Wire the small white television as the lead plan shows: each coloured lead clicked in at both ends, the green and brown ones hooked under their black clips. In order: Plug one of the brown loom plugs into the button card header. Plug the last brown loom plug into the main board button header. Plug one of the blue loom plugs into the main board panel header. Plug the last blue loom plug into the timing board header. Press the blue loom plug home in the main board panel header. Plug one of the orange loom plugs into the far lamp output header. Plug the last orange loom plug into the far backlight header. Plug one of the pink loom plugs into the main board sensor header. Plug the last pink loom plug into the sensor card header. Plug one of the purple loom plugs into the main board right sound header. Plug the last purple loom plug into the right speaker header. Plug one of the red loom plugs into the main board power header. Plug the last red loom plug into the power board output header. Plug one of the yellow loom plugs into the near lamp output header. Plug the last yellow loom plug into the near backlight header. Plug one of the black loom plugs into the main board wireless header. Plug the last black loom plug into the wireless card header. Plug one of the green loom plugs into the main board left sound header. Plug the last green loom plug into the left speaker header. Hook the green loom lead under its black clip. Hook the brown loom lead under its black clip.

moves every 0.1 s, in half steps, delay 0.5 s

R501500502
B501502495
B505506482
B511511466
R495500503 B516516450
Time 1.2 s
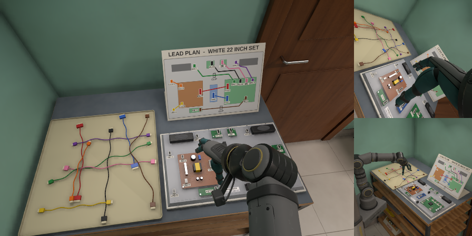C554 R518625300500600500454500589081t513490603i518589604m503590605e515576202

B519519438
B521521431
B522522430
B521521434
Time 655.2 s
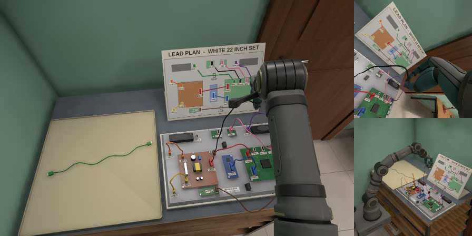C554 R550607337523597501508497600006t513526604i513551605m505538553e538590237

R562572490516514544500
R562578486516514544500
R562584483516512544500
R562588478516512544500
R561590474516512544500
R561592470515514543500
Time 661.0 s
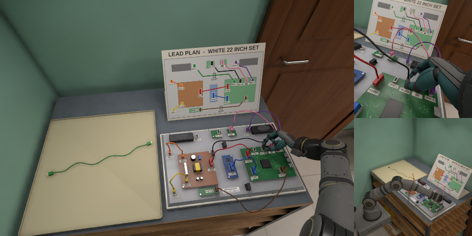C554 R582674339445584501499498600006t512526604i515551606m505538553e566610254

R498506501503498501500t503524491i503476489
R499508498t503525490i504475488
R499510498504498500500i505475488
R499510498503498501500t502526489
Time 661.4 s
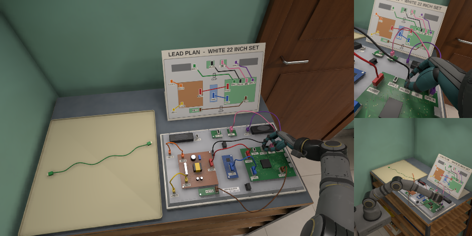C554 R582674339445584502498497600006t513526604i515551606m505538553e567610254

hold
hold
hold
hold
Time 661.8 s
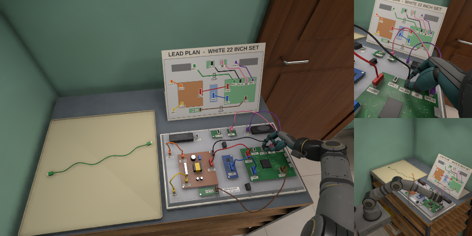C554 R582674339445584503498495600005t513526604i513550605m505538553e567610253

hold
hold
hold
R496508500500496493500
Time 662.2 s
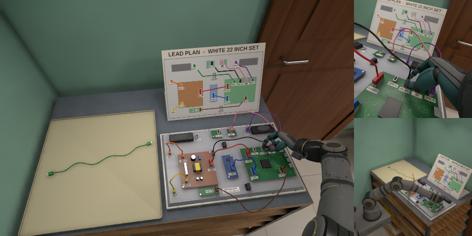C554 R582674339445583503497494600005t513527604i513551605m505538553e567611253

R493508500501492486500
R493510500502492487500
R496512500502494492500
R497512499502496496500
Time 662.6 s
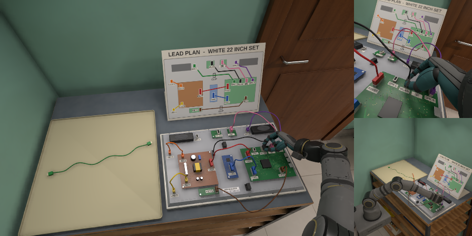C554 R582674339445583503497494600005t513527604i513551605m505538553e568611253

hold
hold
hold
hold
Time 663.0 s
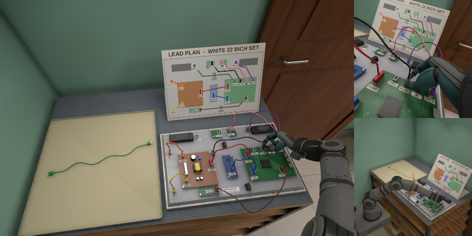C554 R581675339450586503494493600005t513527604i513551605m505538553e566610253

hold
hold
Rt503529487i506471485
Rt503530486i506470484
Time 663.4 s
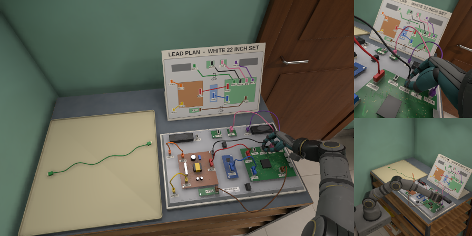C554 R581675339451587503492492599005t513527604i513551605m505538553e566610253

R498512501
R497516499503498501500
R497520499506496501500
R497522499507494500500
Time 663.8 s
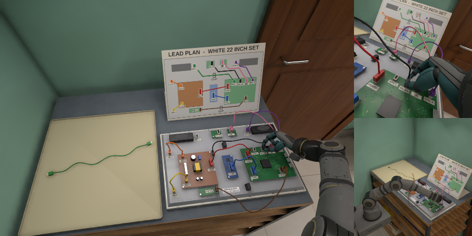C554 R581675339451587503492492599005t513527604i513551605m505538553e566610253

R497520499
hold
hold
hold
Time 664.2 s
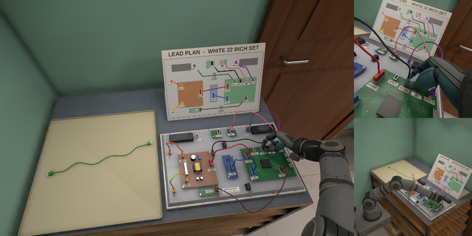C554 R581675339451587504492491599005t514527604i514550605m505538553e567610253

hold
hold
hold
hold
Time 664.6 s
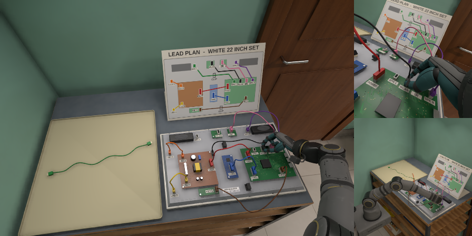C554 R581676339451587506489488599004t515527604i513551606m505538553e568610253

R500506500
R501500502500500500500
R501498502
hold
Rt502530486i506469483
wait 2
Rt502527488i506472486
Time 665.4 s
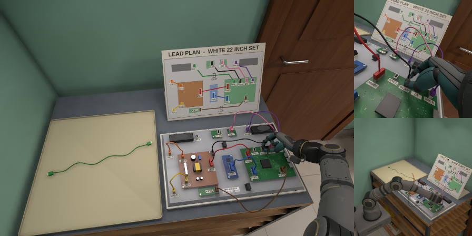C554 R582676339451587505489488599004t515527604i513551606m505538553e568610253

Rt500515495i503485494m500499504
Rt498499499i500501499m500498505
Rt498494500i499507500m500499505
Rt498493500i499507499m500500504
Rt498494501i499507500m500500504
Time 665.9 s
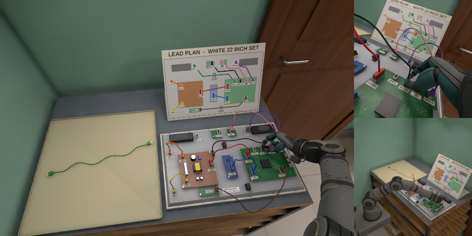C554 R582676339451587505489488599005t514527604i513551606m505538553e568610253

Rt499497500i500503500m500500504
R500500500t500499500i500500501m500501505
Rt500501500i500499500m500501505
Rm499502504
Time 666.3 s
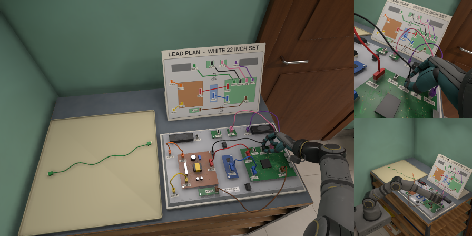C554 R582676339451587506489488599011t513522604i513556605m505536558e568610253

hold
Rm500501501
hold
hold
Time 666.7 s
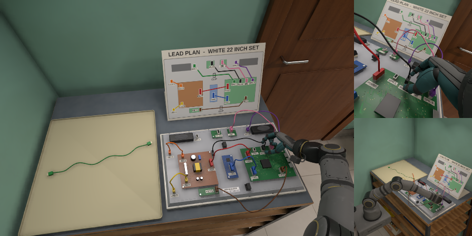C554 R582676339451587506489488599015t512520604i513559606m505536564e568610253

R506488499
R514472496m500500499
R525452487
R528436476499500498500m499500498
R517420471496500490500
R496406470494500483500m500500498
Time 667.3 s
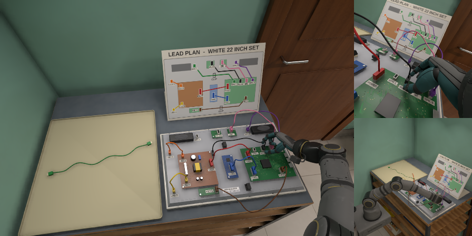C554 R582676339451587506489488599015t512520605i513559605m505537566e568610253

R468392478490500469500
R446388484488502461500m500499499
R427400491489504455500m500499499
R412422495492506453500
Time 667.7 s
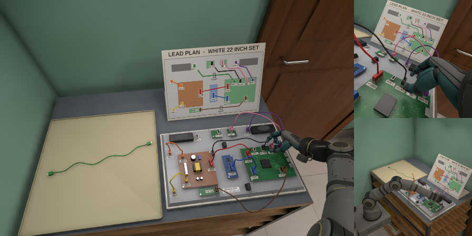C554 R585668337451587505489488599015t512520605i513559605m505538564e567606250

R400448501496506451500
R390466504500508451500
R385476507503508451500
R381480509503508451500
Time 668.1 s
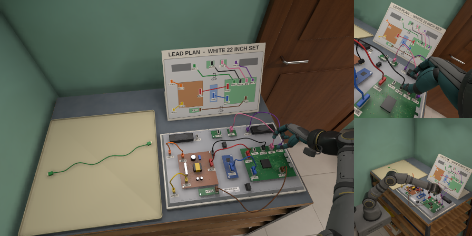C554 R582653333464593501488494599015t512520605i513558605m505537563e560598245

R380486511503508451500
R378494512503508451500
R374512512504506453500
R369528512504506453500
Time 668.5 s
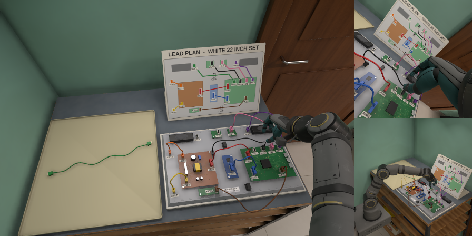C554 R565643333494600499493501600015t512520605i513558605m505537562e543589234

R365542513502506454500
R369550512502508454500
R403558510501506464500e422536534
R444566504501504476500
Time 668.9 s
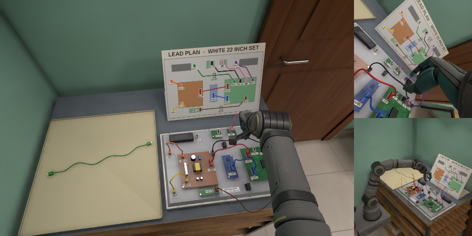C554 R548641335518598499497501600015t512520605i513558605m505537562e537587231

R487572498502502487500
R516578495
R529578494
R536576494
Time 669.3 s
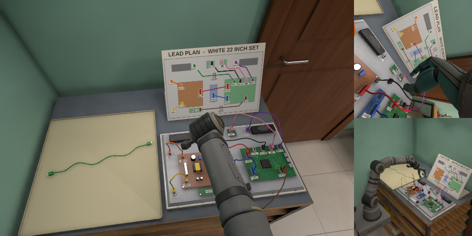C554 R525647337546589499501501600015t512520605i513558605m505537562e522592237

R535566495
R534556498
R523536500
hold
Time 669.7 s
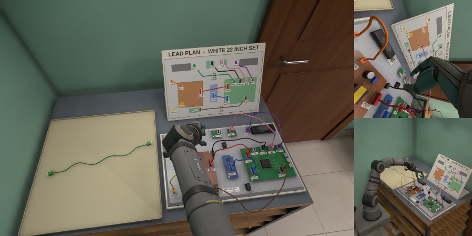C554 R522659337553585499503500600015t512520605i513558605m505537562e518595239

hold
hold
hold
hold
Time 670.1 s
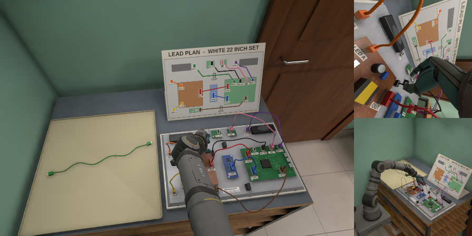C554 R527669336553585499503500600015t512520605i513558605m505537562e517596240

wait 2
R509516499500496500500
R515530498500494500500
R518534496
R515526498
R512518500500498500500
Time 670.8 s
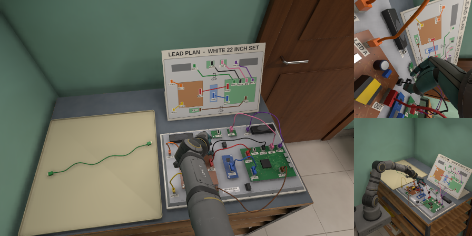C554 R528672336553585499502500600015t512520605i513558605m505537562e517596241

R510514501
hold
hold
Rt501499500
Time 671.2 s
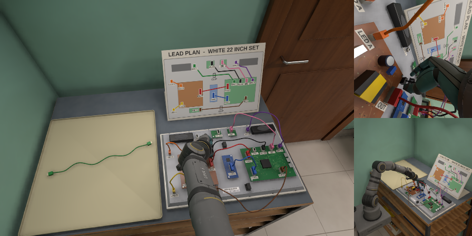C554 R530676336553585500500500600015t512520605i513558605m505537562e516597241

hold
hold
hold
hold
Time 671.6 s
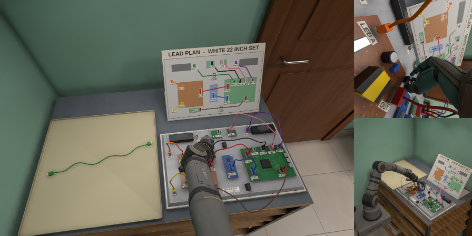C554 R532678336553585500499500600014t512521604i513558605m505537562e516597242

Rt501498500
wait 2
Rt501501500i500499500
Rt501505499i501495499m500500499
R500502500t501509498i501491498m500500497
R500500500t501510498i501490498
R500500500t501506499i501494499m500500497
R497500499t501506499i501494499m500500497
hold
Rt500504499i500496499m500500497
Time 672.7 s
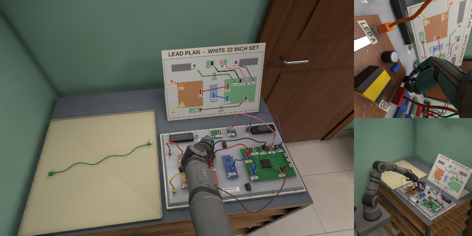C554 R532678336553585500499500600010t513524604i513556605m505537562e516597242

Rt500503499i500497499
Rt500502500i500498500
Rt500501500i500499500
Rm500500501
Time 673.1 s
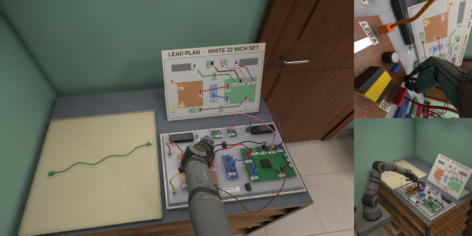C554 R531678336553585500499500600006t513526604i514553605m505537558e516597242

Rt500502500i500497500m500500503
Rt501506498i501493498m500500502
Rt501510498i501489497m500500499
Rt501510497
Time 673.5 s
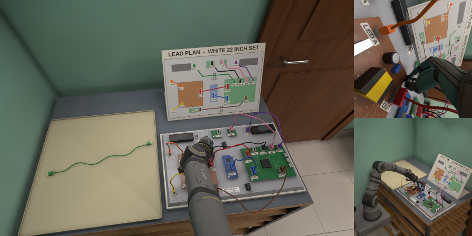C554 R531678336553585500499500600007t513526604i513554605m505537556e516597242

Rm500500497
hold
Rm500500498
Rm500501498
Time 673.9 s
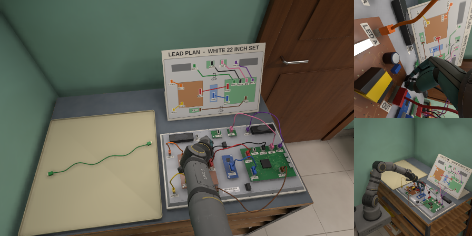C554 R531678336553585500499500600006t513527604i513553605m505537558e516597242

hold
R501496502
R502492503
R503484505
R504478507
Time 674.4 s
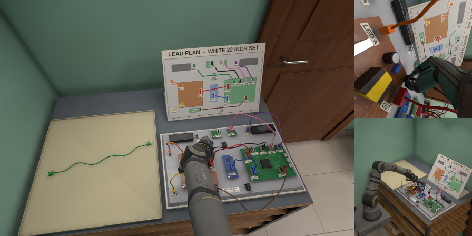C554 R531678336553585500499500600005t513527604i513553605m505537554e516597242

R504472510
R504466514
R503470512
R502480508
hold
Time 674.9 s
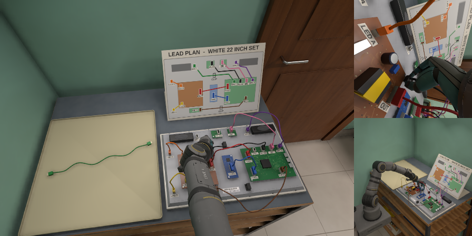C554 R531677336553585500499500600006t513527604i513553605m505538553e516597242

hold
hold
hold
hold
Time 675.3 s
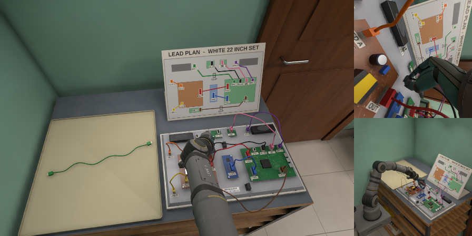C554 R532672338553585500499500600006t513527604i513553605m505538553e518596242

hold
R512496523497498514500
R522492547495496526500
R531490566494496536500
R534488571495496541500
R534488571493494542500
R532490567495494541500
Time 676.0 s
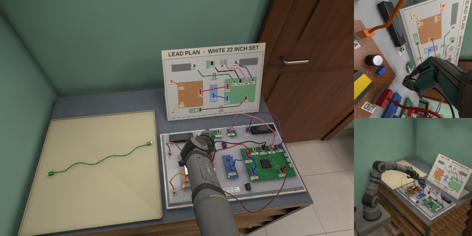C554 R532671338553585500499500600006t513527604i513553605m505538553e518596242

R527498556497496530500
R520508540499498517500
R515516528
R511518521
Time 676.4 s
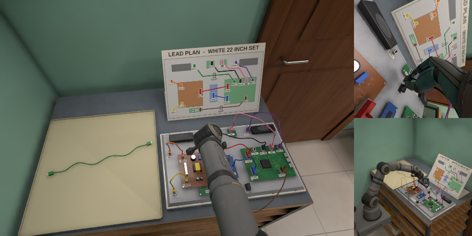C554 R535670348536593498497503600006t513527604i513553605m505538553e529599250

R508512514
hold
hold
hold
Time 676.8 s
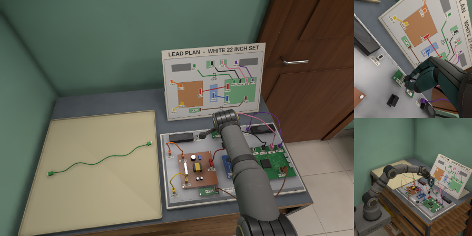C554 R539670356521598497494505600006t513527604i513553605m505538553e535604256

hold
hold
hold
R502502499503502501500
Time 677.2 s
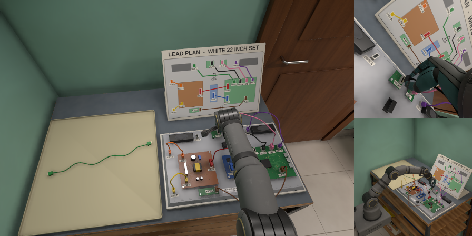C554 R540673359520598497494505600006t513527604i513553605m505538553e537606258

R502504499503504501500
R502504499503504501500
R500506500
R500506500
R500508500503502501500
hold
R502506499503502501500
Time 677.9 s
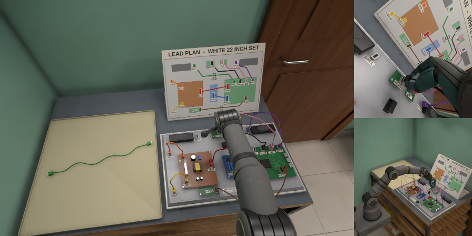C554 R540673359520598497495504600006t513527604i513553605m505538553e536606258

R502506499
hold
hold
R500504500500500500500
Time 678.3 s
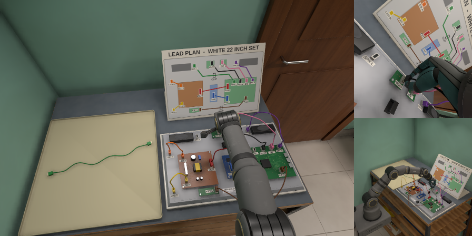C554 R540674359520598498496502600006t513527604i513553605m505538553e536606258

hold
hold
Rt502516495i503484494
R499506498503500501500t503523491i505477490
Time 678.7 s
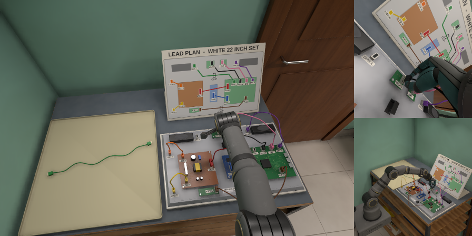C554 R540674359520598499497501600005t513527604i513553605m505538553e536606258

R499508498503502501500
R499510498504502500500i505477490
R499510498503502501500t503523490
Ri505476490
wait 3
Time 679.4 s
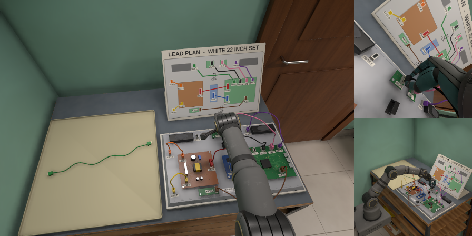C554 R540674359520598501498500600004t512528604i513553605m505538553e535605257

hold
hold
hold
hold
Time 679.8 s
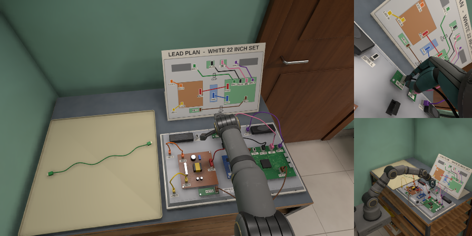C554 R540674359520598502498498600004t512529603i513553605m505538553e535605257

R500510500
R500512500500502500500
R499514498503502501500
hold
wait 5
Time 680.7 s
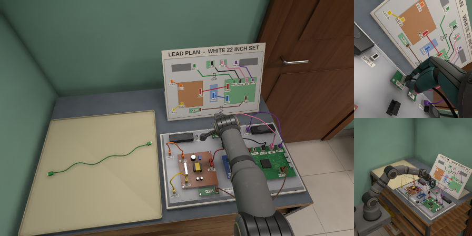C554 R540674359520598503499497600004t511529603i513553605m505538553e534605257

hold
R500510500497500499500t505529486i506470484
Rt505530485i506468483
R500512500500502500500
R499516498503502501500i506468483
R498520497506504501500
R498522497506504501500
hold
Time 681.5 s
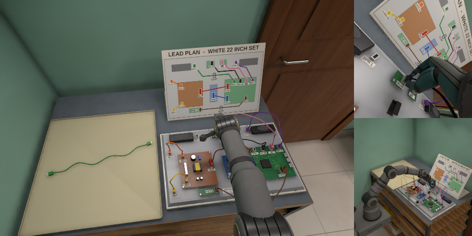C554 R540675359520598504499496600004t511529603i513553605m505538553e534604257

hold
hold
hold
hold
